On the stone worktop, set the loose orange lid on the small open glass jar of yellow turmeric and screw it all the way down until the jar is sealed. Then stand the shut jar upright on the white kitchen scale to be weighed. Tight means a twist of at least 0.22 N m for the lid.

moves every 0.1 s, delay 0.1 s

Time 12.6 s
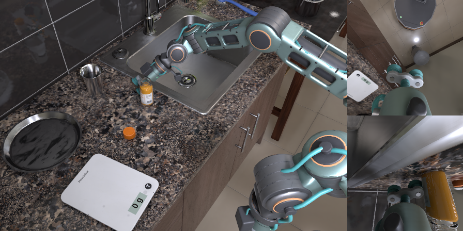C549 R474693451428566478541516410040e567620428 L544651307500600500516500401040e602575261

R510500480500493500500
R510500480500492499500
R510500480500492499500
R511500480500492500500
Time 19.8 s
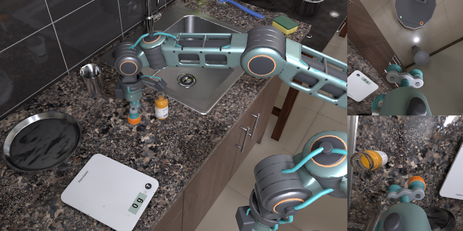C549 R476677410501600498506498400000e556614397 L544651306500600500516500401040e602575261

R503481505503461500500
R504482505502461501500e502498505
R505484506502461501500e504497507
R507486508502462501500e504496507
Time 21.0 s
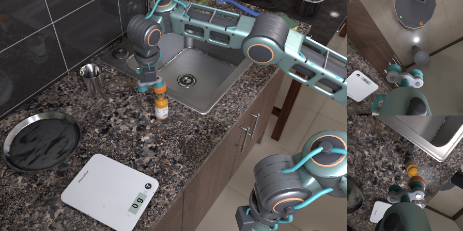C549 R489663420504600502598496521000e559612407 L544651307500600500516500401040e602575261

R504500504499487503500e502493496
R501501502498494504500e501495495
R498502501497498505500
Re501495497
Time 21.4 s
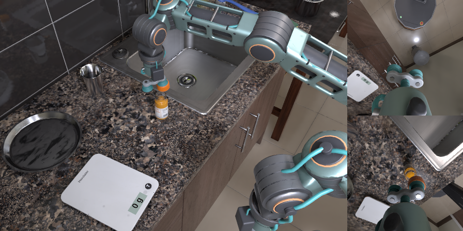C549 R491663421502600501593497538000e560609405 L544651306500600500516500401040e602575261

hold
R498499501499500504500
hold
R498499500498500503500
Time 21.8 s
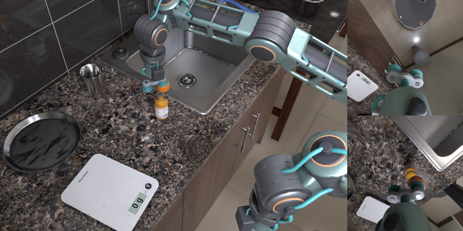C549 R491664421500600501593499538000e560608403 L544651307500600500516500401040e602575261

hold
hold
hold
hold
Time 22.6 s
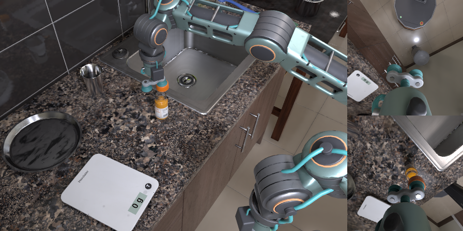C549 R490663421500600500593500538000e560608404 L544651306500600500516500401040e602575261

hold
hold
R497500500
R497503501498500504500e499499498
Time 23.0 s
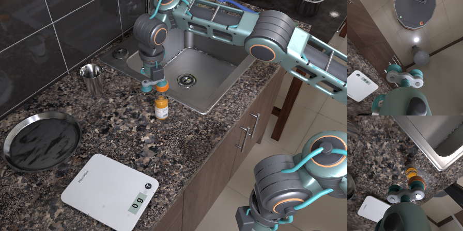C549 R490663421500600500593500538000e560608404 L544651306500600500516500401040e602575261

R496505501497500505500e499498496
R496504501497500506500e499496494
R497504501e499496493
R497504500498500505500e499496493
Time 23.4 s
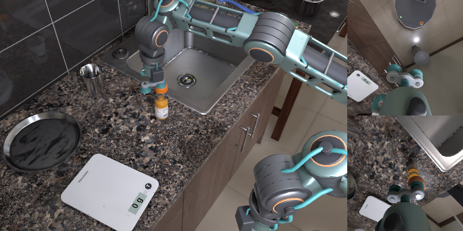C549 R490666421497600498593504538000e560608403 L544651307500600500516500401040e602575261

R497505501498500505500e499495493
R497505502498500506500e499495492
R497504501e499495493
R498504500e499496495
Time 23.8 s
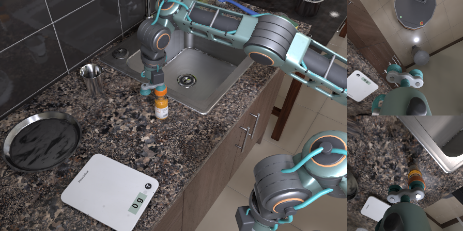C549 R489668422493600497592507537000e559608400 L544651306500600500516500401040e602575261

R498505500e499496496
R498505500e499497496
R499505500e499496496
R499505500e499497496
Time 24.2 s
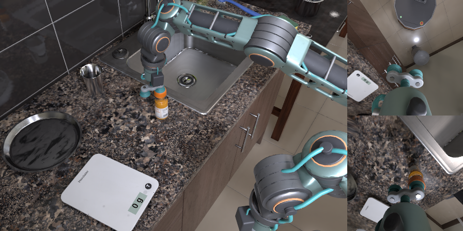C549 R489670422493600497592508537000e559608398 L544651306500600500516500401040e602575261

R500500500
hold
R498500500
hold
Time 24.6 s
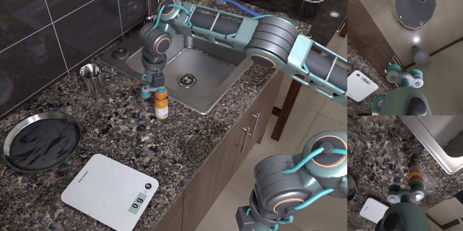C549 R489671422493600497592508537000e559607397 L544651306500600500516500401040e602576261

hold
hold
hold
R498499501
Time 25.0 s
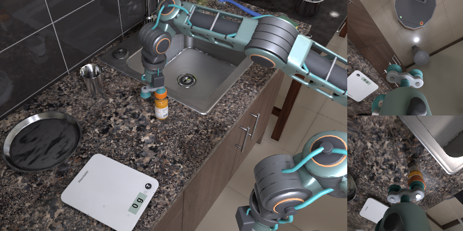C549 R489671422493600497592508537000e559607397 L544651306500600500516500401040e602576261

R498497501
R499496500
R500497500e502495500
R500500500e501495500
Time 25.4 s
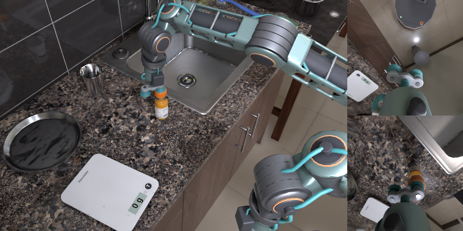C549 R489670422493600497592508537000e559607397 L544651307500600500516500401040e602576261

R499503500e500496499
R498504500e498498498
R499505500e498499497
R499505500e498499497
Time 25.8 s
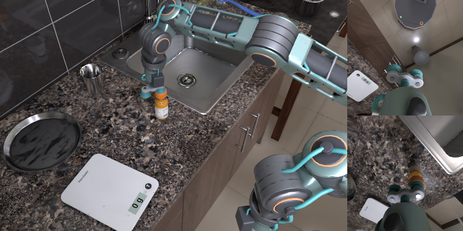C549 R489671422493600497592508537000e560607397 L544651306500600500516500401040e602576261

R499506500e498499498
R499506500e498499498
R499505500e498500497
R500500500
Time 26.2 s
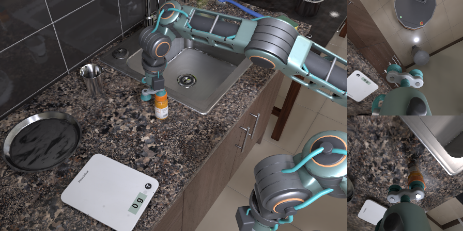C549 R489673422493600497592507537000e559608396 L544651306500600500516500401040e602576261

R499500500
hold
hold
hold
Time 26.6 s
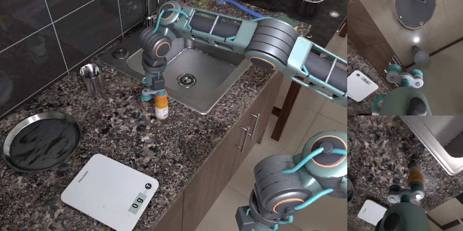C549 R489673422493600497592508537000e559608395 L544651306500600500516500401040e602576261

hold
R498501501498501503500
R498503503498507503500
R497507505499515504500
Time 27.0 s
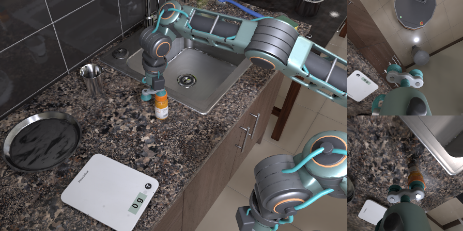C549 R489673422493600497593508535000e559608396 L544651306500600500516500401040e602576261

R497510507499525504500
R497512510498535504500
R498513511499543503500
R500513512499549503500
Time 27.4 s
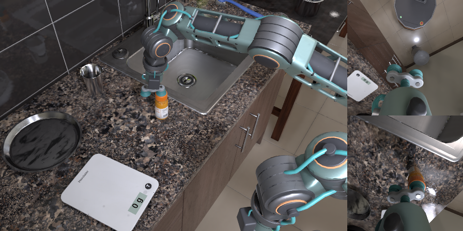C549 R489674424491600501599509494000e560606395 L545651306500600500516500401040e602576261

R502512512500551503500
R504512510501551503500
R505512509501551502500
R507512507501551502500
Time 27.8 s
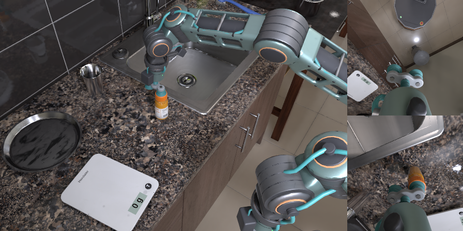C549 R491674429494600507568509427000e562602394 L545651306500600500516500401040e602576261

R508512505502552501500
R508511503503552501500
R508511500503551500500
R508511498503551500500
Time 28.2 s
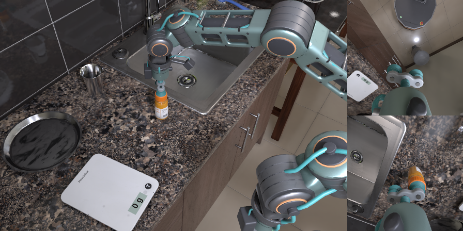C549 R496674430500600509499509400000e564598395 L545651306500600500516500401040e602576261

R507511496502551499500
R506511495502552498500
R505511493502552498500
R505511492502551497500
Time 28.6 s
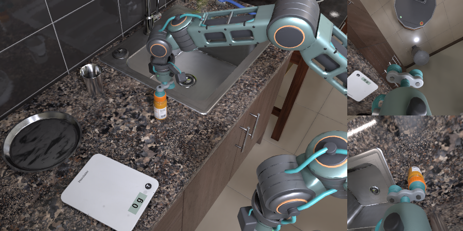C549 R499675428506600506430508429000e567595397 L545651306500600500516500401040e602576261

R503511492501551496500
R501511491500551496500
R499511491500550496500
R498511492499548496500
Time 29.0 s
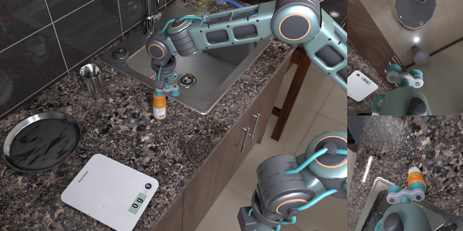C549 R501675424508600500400508497000e569593401 L545651306500600500516500401040e602576261

R497511493499542496500
R497511496498533496500
R497511499498519497500
hold
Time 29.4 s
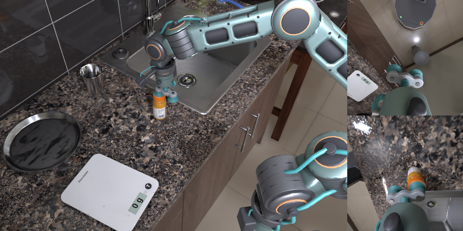C549 R500675420507600495413508549000e570594406 L545651306500600500516500401040e602576261

R499510502
R499510502498501496500
hold
hold
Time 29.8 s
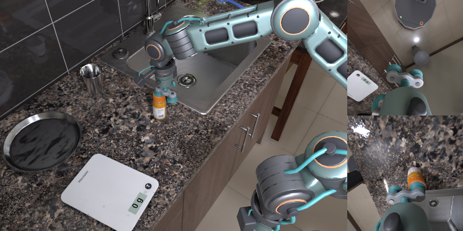C549 R500675420507600495415508552000e570595406 L545651306500600500516500401040e602576261

R499511502498501497500
R498515502498508497500
R495520501497515496500
R493524502497519496500
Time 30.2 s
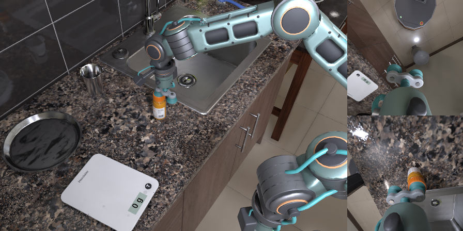C549 R499676420506600495419508558000e569595407 L545651306499600500516500401040e602576261

R492525503496519496500
R493523504496519496500
R493524504496520496500
R493524504495520496500
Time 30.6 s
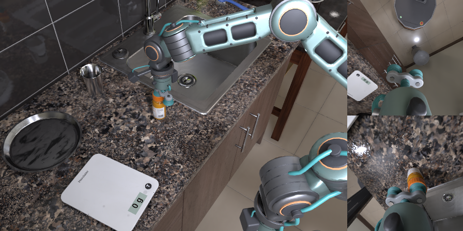C549 R498677419504600493439508578000e568598408 L546651305499600500516501401040e602576261

R494525504495520496500
R494525505495520496500
R494525506495519497500
R494525506495519497500
